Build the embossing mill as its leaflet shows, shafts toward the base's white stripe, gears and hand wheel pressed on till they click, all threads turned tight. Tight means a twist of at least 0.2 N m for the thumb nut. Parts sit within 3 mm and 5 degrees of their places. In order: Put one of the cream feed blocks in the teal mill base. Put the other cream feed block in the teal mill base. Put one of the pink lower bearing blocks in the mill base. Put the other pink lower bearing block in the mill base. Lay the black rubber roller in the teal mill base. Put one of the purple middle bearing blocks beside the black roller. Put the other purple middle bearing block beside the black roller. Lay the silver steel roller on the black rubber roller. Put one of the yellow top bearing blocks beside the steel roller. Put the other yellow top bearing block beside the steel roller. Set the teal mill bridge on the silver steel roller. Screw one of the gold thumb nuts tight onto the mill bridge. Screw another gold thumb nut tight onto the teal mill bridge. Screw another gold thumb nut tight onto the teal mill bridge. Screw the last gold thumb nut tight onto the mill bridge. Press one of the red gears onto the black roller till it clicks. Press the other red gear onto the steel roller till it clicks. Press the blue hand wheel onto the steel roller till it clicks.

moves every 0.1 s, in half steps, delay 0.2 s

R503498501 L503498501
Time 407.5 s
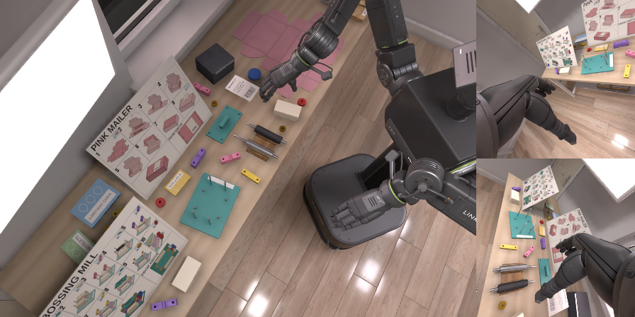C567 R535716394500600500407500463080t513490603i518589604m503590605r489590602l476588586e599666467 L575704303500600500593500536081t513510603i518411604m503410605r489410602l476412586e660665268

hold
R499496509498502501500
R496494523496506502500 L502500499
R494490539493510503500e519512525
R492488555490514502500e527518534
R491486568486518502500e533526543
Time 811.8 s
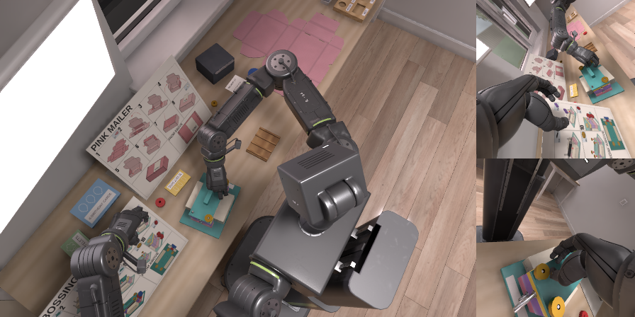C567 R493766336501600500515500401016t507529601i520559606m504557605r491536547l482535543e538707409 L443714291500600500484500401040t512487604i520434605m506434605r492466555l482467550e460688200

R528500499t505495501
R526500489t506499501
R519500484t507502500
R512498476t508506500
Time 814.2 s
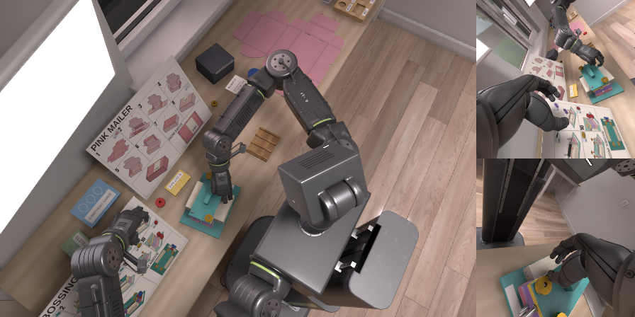C567 R496766332500600500515500401020t509525602i520559606m504557605r491536547l482535543e537706409 L444714291500600500484500401040t512487604i520434605m506434605r492466555l482467550e460688200

R482502520t502483502
R488502529t502482502
R500502532t503481502
R512502530t504483501
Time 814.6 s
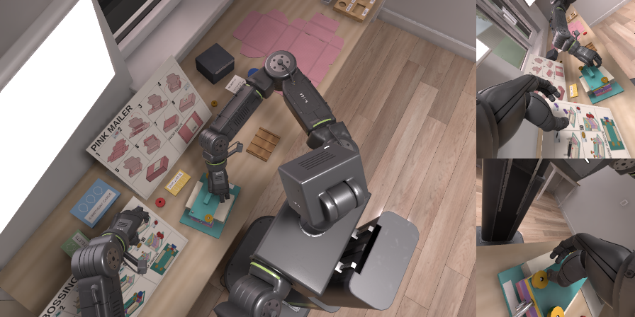C567 R493766333500600501515500401020t511526602i520559606m504557605r491536547l482535543e536707409 L444714290500600500484500401040t512487604i520434605m506434605r492466555l482467550e460688200

R520500522t505492500
R524500512t500507500r500500501l500500501
R525500503t499512500m501501500r500498505l501498503
R526500494t498512500r500499504l501498504
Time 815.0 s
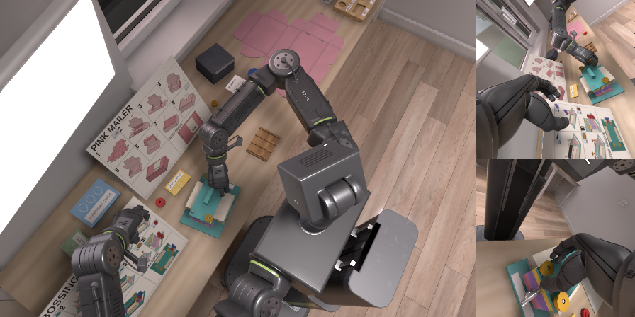C567 R494766339500600500515500401039t514507604i520559606m504557605r491536547l482535543e540707410 L444714291500600500484500401040t512487604i520434605m506434605r492466555l482467550e460688200

R522500485l500499502
R517500478t500506500r500500502l500500501e493492499
R508500473t501508500l500500501
R498500473t500510499r500500502l501499502
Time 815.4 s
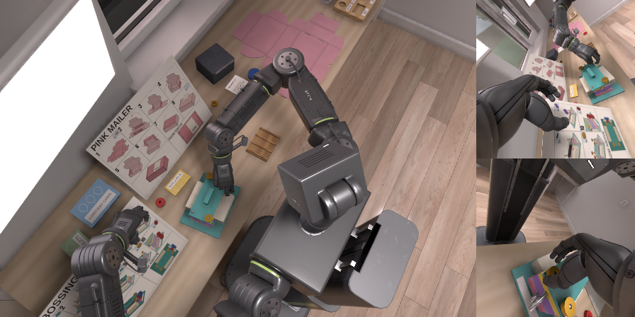C567 R498766338500600501515500401032t512514605i520559606m505558605r491534551l482533547e543707412 L444714291500600500484500401040t512487604i520434605m506434605r492466555l482467550e460688200

R486498476t499512499r500500502l500500501
R476500484t496511498l500500501
R471500492t492509499l500500501
R472500505t490503499
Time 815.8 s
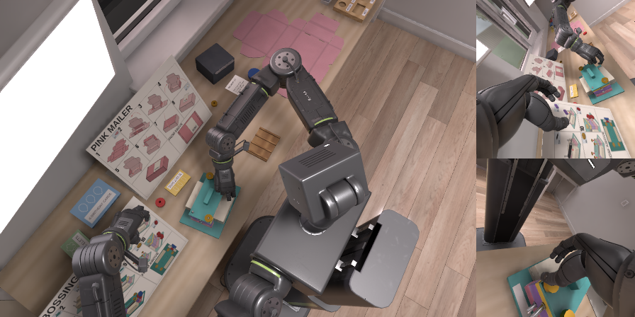C567 R498766334501600501515500401028t519518605i520559606m505558605r491534554l482532548e540706410 L444714291500600500484500401040t512487604i520434605m506434605r492466555l482467550e460688200

R476500516t491497500
R486500523t493492501
R498500527t496489502
R509502527t498488502
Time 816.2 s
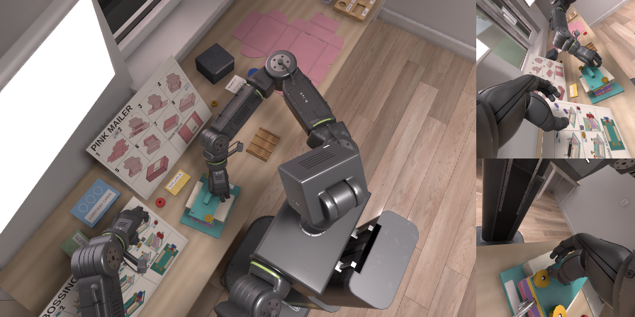C567 R494766334501600501515500401014t512532602i520559606m505558605r491534554l482532549e537707409 L444714291500600500484500401040t512487604i520434605m506434605r492466555l482467550e460688200

R518502523t501487502
R526502515t504489502
R528500506t507492502
R528498495t509497501
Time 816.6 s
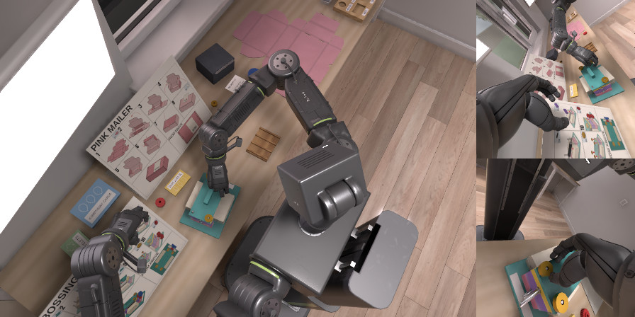C567 R494766338500600500515500401024t505522603i520559606m505558605r491534554l482532549e540707410 L444714291500600500484500401040t512487604i520434605m506434605r492466555l482467550e460688200

R522498485t506501500
R515500479t504504500e493492499
R505500474t502505500
R496500476t500507500
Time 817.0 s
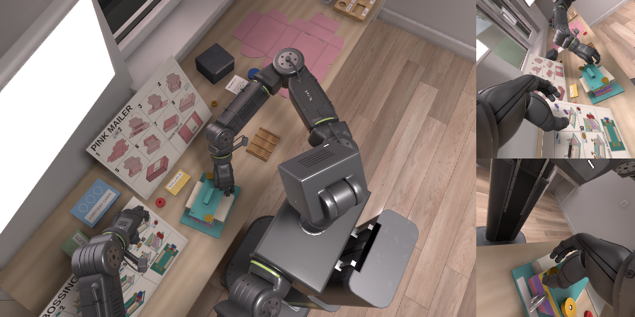C567 R498766338500600500515500401033t513513605i520559606m505558605r491534554l482532549e543707411 L444714291500600500484500401040t512487604i520434605m506434605r492466555l482467550e460688200

R486498477t498508499
R485500485t496507499
Rt493508499
Rt492508499
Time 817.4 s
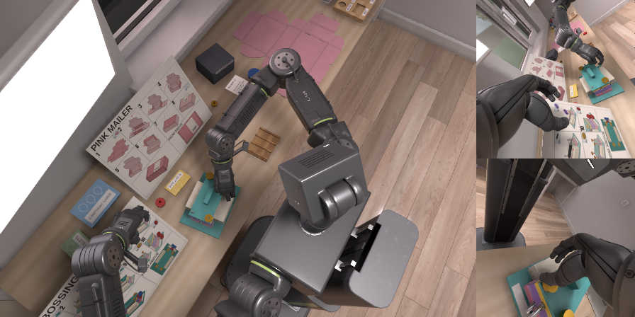C567 R498766334501600501515500401031t520515605i520559606m505558605r491534554l482532549e539706410 L444714291500600500484500401040t512487604i520434605m506434605r492466555l482467550e460688200

Rt490505499
R496500500t488501499
Rt489498500
Rt490496500
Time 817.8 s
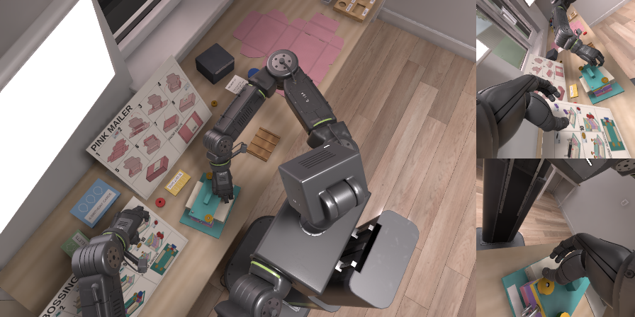C567 R497766333501600500515500401021t518525604i520559606m505558605r491534554l482532549e538707409 L444714291500600500484500401040t512487604i520434605m506434605r492466555l482467550e460688200

R497500503t493493501
R493500505t496492501
R490500506t498491501
R489500509t500489502
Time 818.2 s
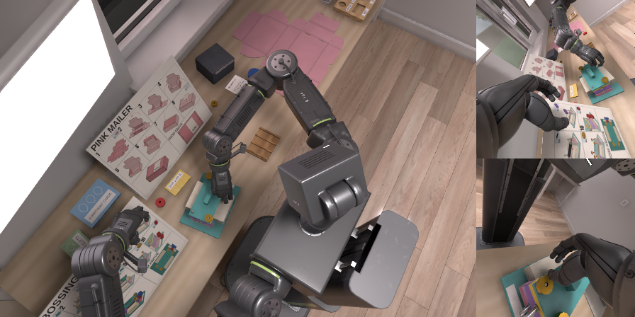C567 R496766333501600500515500401019t509527603i520559606m505558605r491534554l482532549e537707409 L444714291500600500484500401040t512487604i520434605m506434605r492466555l482467550e460688200

R487500510t501488502
R489500511t502487502
R495500513t504487502
R500500515t505489501
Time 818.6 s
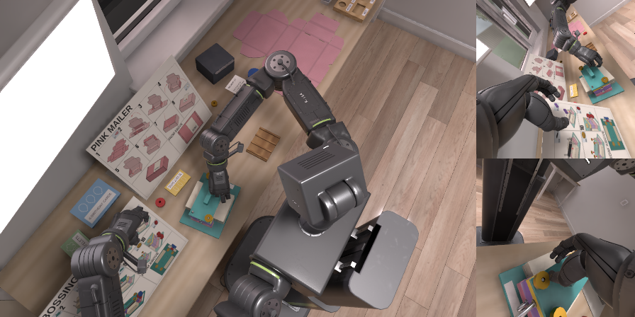C567 R494766333501600501515500401021t507525603i520559606m505558605r491534554l482532549e537707409 L444714291500600500484500401040t512487604i520434605m506434605r492466555l482467550e460688200

R500500517t506492501
R500500517t507495501
R504500516
R510500513t506501500
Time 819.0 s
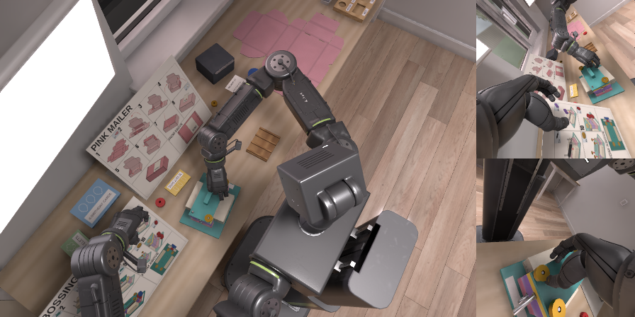C567 R493766335500600500515500401031t508515605i520559606m505558605r491534554l482532549e537707409 L444714291500600500484500401040t512487604i520434605m506434605r492466555l482467550e460688200

R513500510t504504500
R513500510t503505499
R513500510t502506499
R514500507t502507499
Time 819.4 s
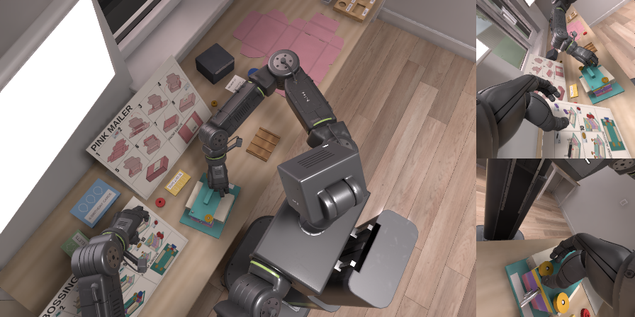C567 R494766338500600500515500401033t513512605i520559606m505558605r491534554l482532549e539708410 L444714291500600500484500401040t512487604i520434605m506434605r492466555l482467550e460689200

R516498502t502507499
R516498496t501507499
R515498494t500507499
R515500494
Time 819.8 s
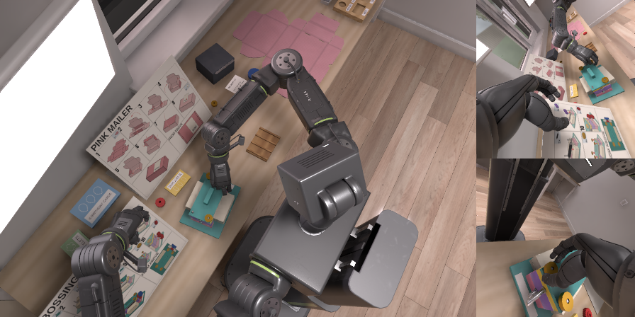C567 R496766339500600500515500401030t515516605i520559606m505558605r491534554l482532549e542708411 L444714291500600500484500401040t512487604i520434605m506434605r492466555l482467550e460689200

R514500492t500508499
R513498488t499509499
R507498486
R504498483t498509499e490492497
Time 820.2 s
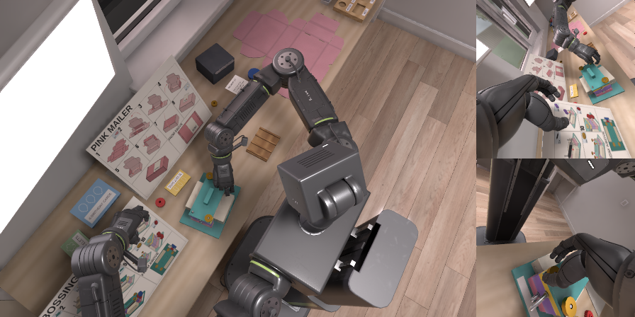C567 R498767339500600501515500401029t514517604i520559606m505558605r491534554l482532549e543708412 L444714291500600500484500401040t512487604i520434605m506434605r492466555l482467550e460689200

R502500484
R502500484
R496500484t496505499
R492498486t495503499
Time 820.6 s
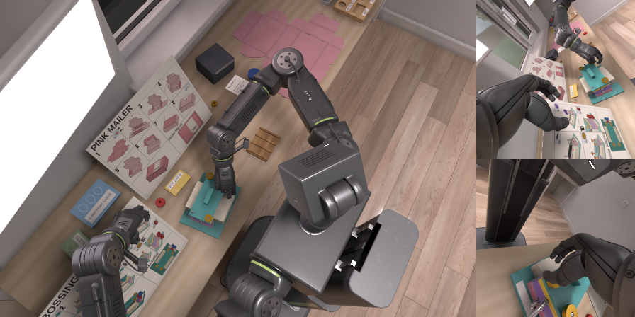C567 R499766336501600500515500401024t516521604i520559606m505558605r491534554l482532549e542707411 L444714291500600500484500401040t512487604i520434605m506434605r492466555l482467550e460688200

R489498489t494501500
R488498492t493499500
R486500493t493496500
R486500497t493494500
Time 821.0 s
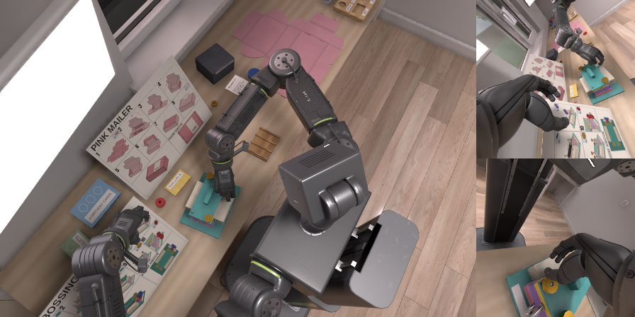C567 R498766334501600500515500401019t516527604i520559606m505558605r491534554l482532549e539707410 L444714291500600500484500401040t512487604i520434605m506434605r492466555l482467550e460688200

R486500502t494492501
R487500505t495490501
R488500507t496489502
R487500510t497487502
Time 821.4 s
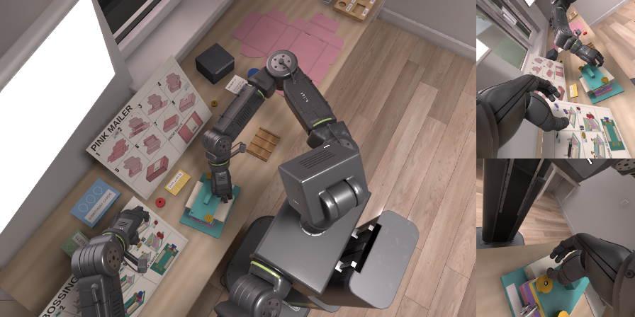C567 R496766333501600500515500401018t512528603i520559606m505558605r491534554l482532549e537707409 L444714291500600500484500401040t512487604i520434605m506434605r492466555l482467550e460688200

R490500513t499486502
R495502515t501486502
R500502515t503488501
R502500516t505492501
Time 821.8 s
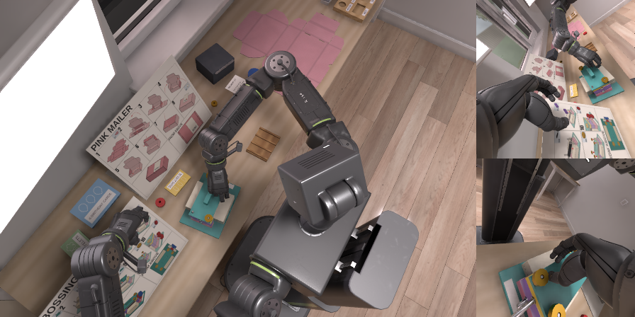C567 R493766334501600500515500401023t507523604i520559606m505558605r491534554l482532549e537707409 L444714291500600500484500401040t512487604i520434605m506434605r492466555l482467550e460688200

R502500516t506495501
R503498514t506500500
R506498510t504503500
R510498509t503504500
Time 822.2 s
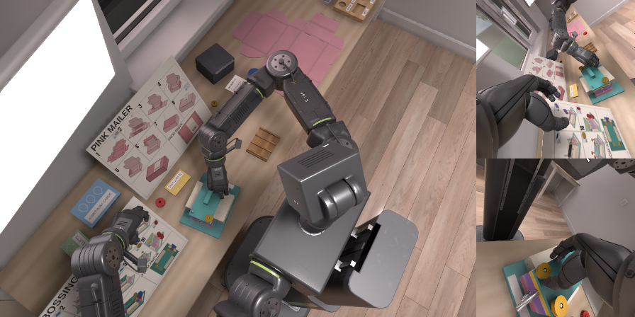C567 R493767337501600500515500401034t510511605i520559606m505558605r491534554l482532549e538708410 L444714291500600500484500401040t512487604i520434605m506434605r492466555l482467550e460688200

R514500507t503505500
R515500509t502506500
R515500505t501507499
R515498500t501507499
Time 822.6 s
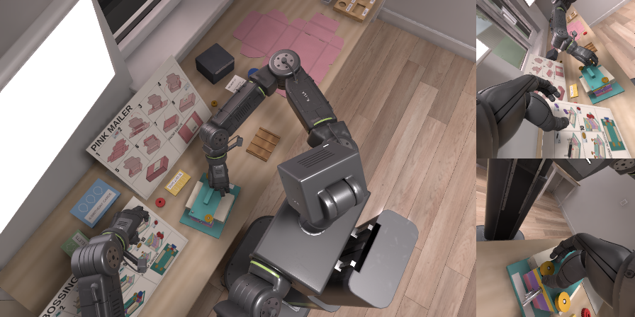C567 R494766339500600500515500401032t513514605i520559606m505558605r491534554l482532549e540708410 L444714291500600500484500401040t512487604i520434605m506434605r492466555l482467550e460688200

R516498496t501506499
R517498493t502507499
R517498493t502508499
R515498489t502509499
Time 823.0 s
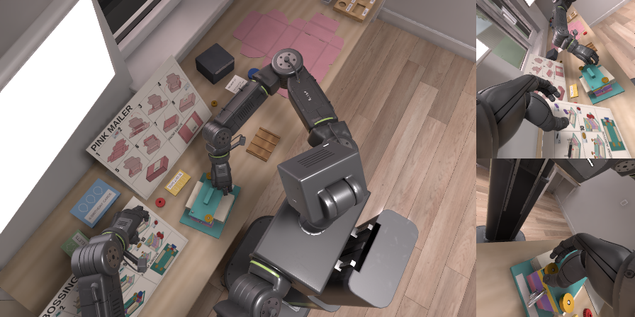C567 R496767339500600500515500401030t512516605i520559606m505558605r491534554l482532549e542708411 L444714291500600500484500401040t512487604i520434605m506434605r492466555l482467550e460688200

R510498487t502510498e495496498
R507500484t501511498e493494499
R502500484
R502500484t497507499
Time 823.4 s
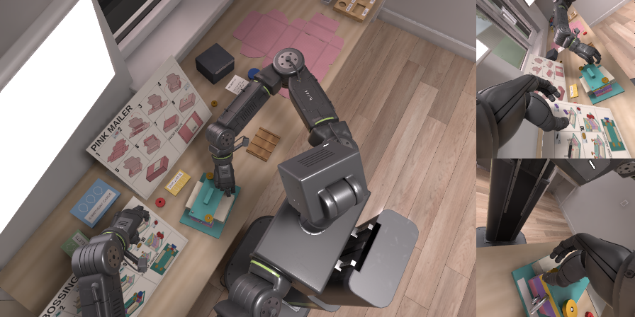C567 R498766338500600500515500401027t515519605i520559606m505558605r491534554l482532549e543708411 L444714291500600500484500401040t512487604i520434605m506434605r492466555l482467550e460688200

R500498485t496506499
R495498487t494502500
R491500489t494500500
R489500489t494498500
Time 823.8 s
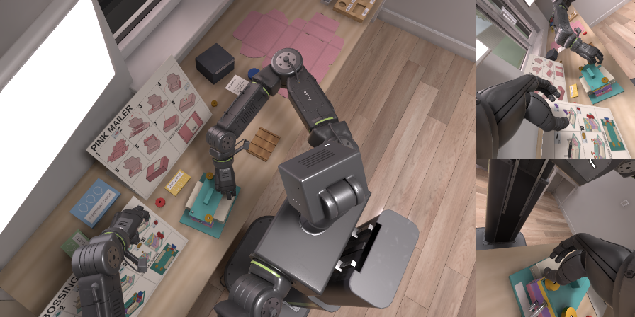C567 R499766335501600501515500401020t516526603i520559606m505558605r491534554l482532549e541707411 L444714291500600500484500401040t512487604i520434605m506434605r492466555l482467550e460688200

R487500490t492497500
R484500492t491496500
R483500496t489496500
R503500501500500500500t487495500
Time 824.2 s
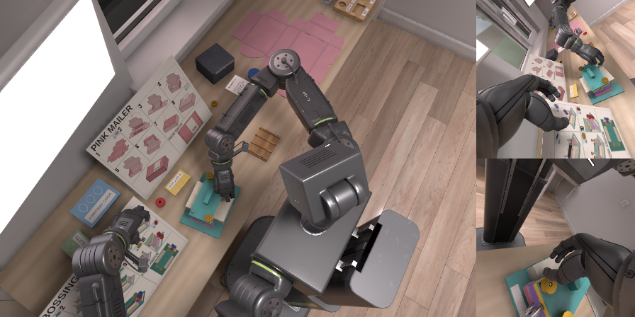C567 R498766334501600501515500401021t518525604i520559606m505558605r491534554l482532549e539707410 L444714291500600500484500401040t512487604i520434605m506434605r492466555l482467550e460688200

Rt486493501
Rt491490501
Rt494489501
Rt496488501
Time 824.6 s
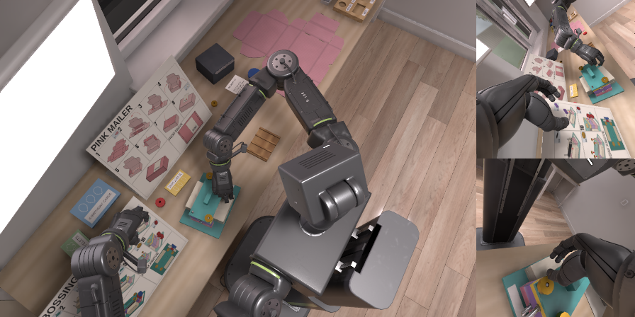C567 R497766333501600501515501401019t510527603i520559606m505558605r491534554l482532549e539707410 L444714291500600500484500401040t512487604i520434605m506434605r492466555l482467550e460688200

Rt497486501
R498498501t499483501i500502499m500502500
R496484495500498500500t499480501i500504499m500504500r500500501
R494474496500492500500t500478501i500503500l501500501
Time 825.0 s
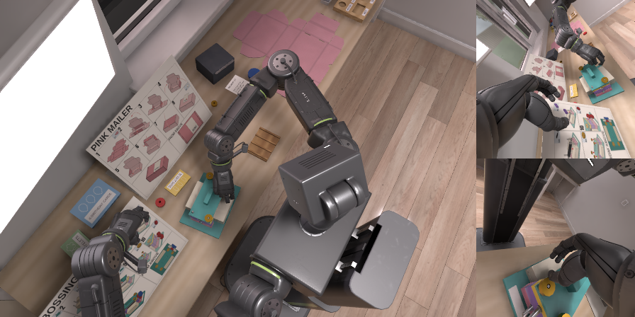C567 R498766333501600501515500401020t508526603i520559606m505558605r491534554l482532549e539707410 L444714291500600500484500401040t512487604i520434605m506434605r492466555l482467550e460688200

R493476509497476499500t500480501
R493486525495460498500t500483500
R494494533492448497500t503502500e481510490
R495498535492446497500t503511500e475500486
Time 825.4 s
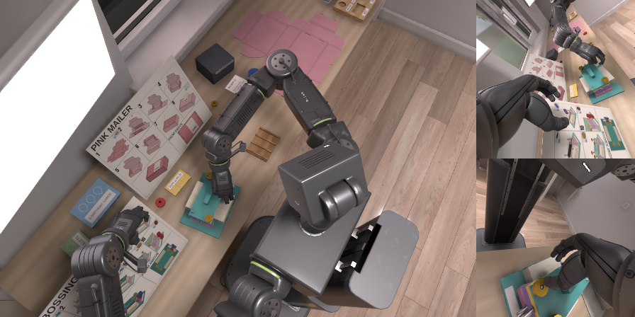C567 R497763333501600501520500402041t509509604i520562605m505562605r491534555l482532550e537706409 L444714291500600500484500401040t512487604i520434605m506434605r492466555l482467550e460688200

R496498532493448499500e471484486
R496498528495456498500t501507500e472480485
R499498518497472499500e479482487
R499498509
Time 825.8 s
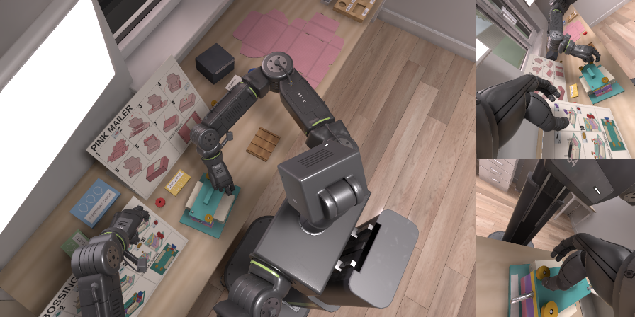C567 R495762338503600496550495413037t512513604i520562605m505562605r491534555l482532550e533707407 L444714291500600500484500401040t512487604i520434605m506434605r492466555l482467550e460688200

hold
R503500501
hold
hold
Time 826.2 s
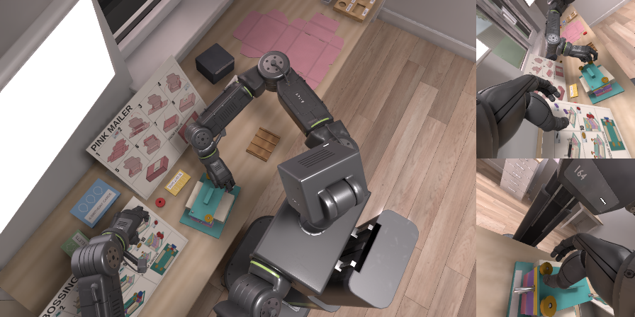C567 R495762341504600495560494420034t512516604i520562605m505562605r491534555l482532550e531704406 L444714291500600500484500401040t512487604i520434605m506434605r492466555l482467550e460688200

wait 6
R502508504
R502516506501500502500e497498499 Le499500503
R502522504e494494496
R503520501e494492496
R503512501e494496496
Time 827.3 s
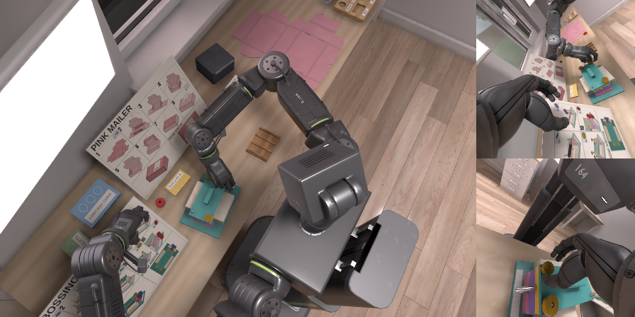C567 R495764341504600496560494420034t512516604i520562605m505562605r491534555l482532550e531704406 L444714291500600500484500401040t512487604i520434605m506434605r492466555l482467550e460688200

Re500498500
hold
hold
hold
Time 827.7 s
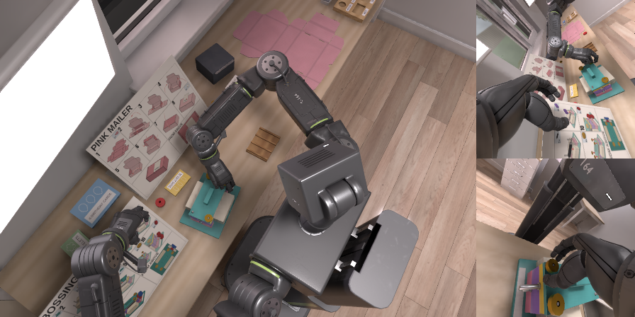C567 R495766341504600496560494420034t512516604i520562605m505562605r491534555l482532550e531703405 L444714291500600500484500401040t512487604i520434605m506434605r492466555l482467550e460688200

R502500499t500502500i500497500m500498500
Rt500504500i500495500m500496500
Rt500504500i500495500
Rt500504500i500494500m500496500
Rt500504500i500494500m500496500
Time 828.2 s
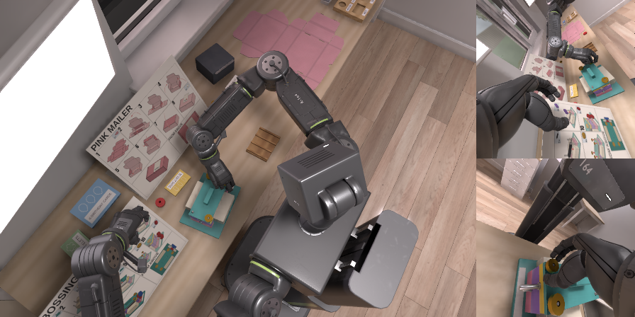C567 R495767341504600496560495420030t512517604i520560605m505560605r491534555l482532550e531703405 L444714291500600500484500401040t512487604i520434605m506434605r492466555l482467550e460688200

Rt500504500i500494500m500496500
Rt500504500i500500499m500496500
Rt500504500m500501500
Rt501511497i499491498m500495498r500500499l500501499
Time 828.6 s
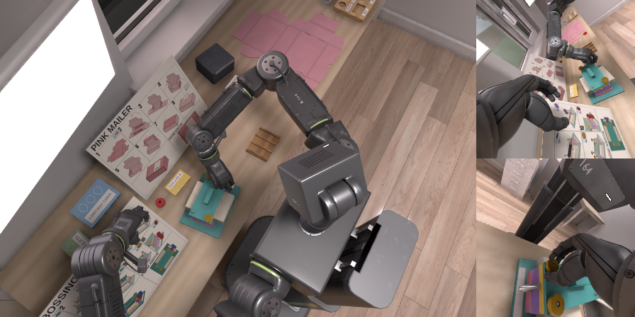C567 R495766341504600496560494420021t512522604i520555606m505556605r491534555l482532550e530703405 L444714291500600500484500401040t512487604i520434605m506434605r492466555l482467550e460688200

Rt502522492i498484496m499489496r500500497l500500498
Rt502522491m499488495
Rt502522492i497484495m500488495l501500498
Rt502523491m500488495r500500498l501501498
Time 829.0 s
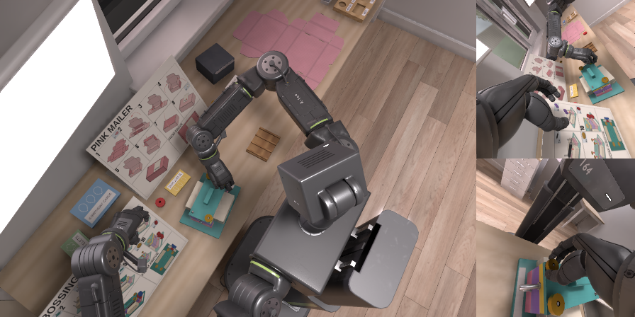C567 R495767341504600496560494420016t513525604i521553606m505555605r491534554l482533549e530703405 L444714291500600500484500401040t512487604i520434605m506434605r492466555l482467550e460688200

Rr500500498
Rt502527488i497483493m499487494r500500498l500500498
Rt503530486i497482492m500485493r500500498l500500498
Rt503531486i497481492r500500498
Ri496481492r500501498l500500498
R503498501498502501500r500501498l500501498
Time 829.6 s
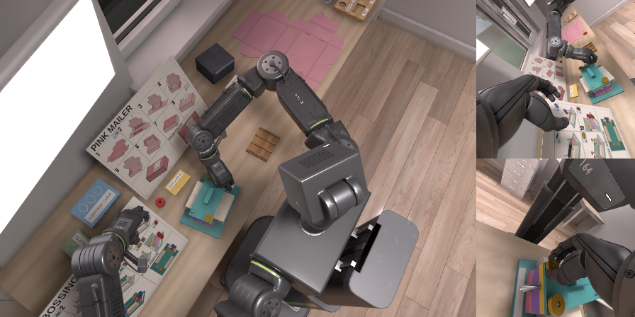C567 R495767341504600496560494420015t513525604i521552606m506554605r492534550l482533545e531703405 L444714291500600500484500401040t512487604i520434605m506434605r492466555l482467550e460688200

R503498501498512501500
R502498499498526501500
R500498500498536501500r500501499l500501499
R500498500498540501500
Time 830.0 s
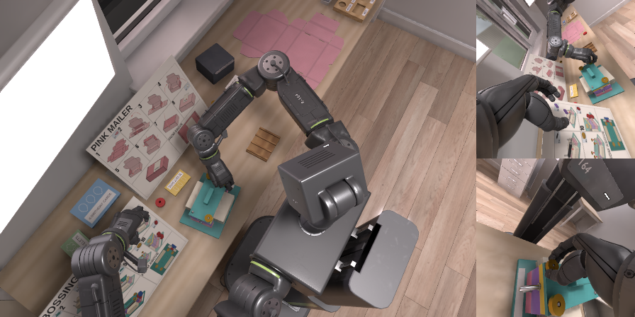C567 R495766341503600495556494418016t513525604i520552606m507554605r492535548l482534543e531704406 L444714291500600500484500401040t512487604i520434605m506434605r492466555l482467550e460688200

R500498500500540500500e533496517
R499498498500540500500t506531485m497483492
R499498498500542500500
R497498499498542501500t509531486i497483493e531490513
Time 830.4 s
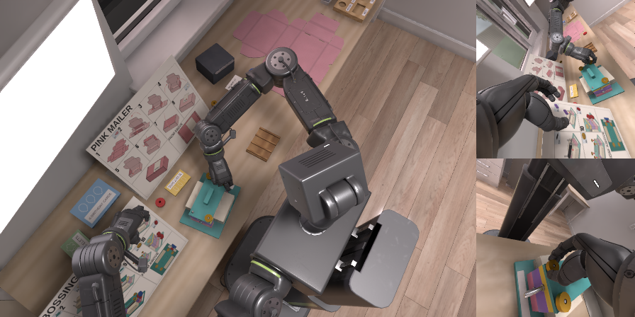C567 R495766341502600494536494407015t509525604i520551605m507555605r492536547l482535542e537704409 L444714291500600500484500401040t512487604i520434605m506434605r492466555l482467550e460688200

R497498499500542500500
R497498497500538500500
R499498498500528500500t511531485i496484493
hold
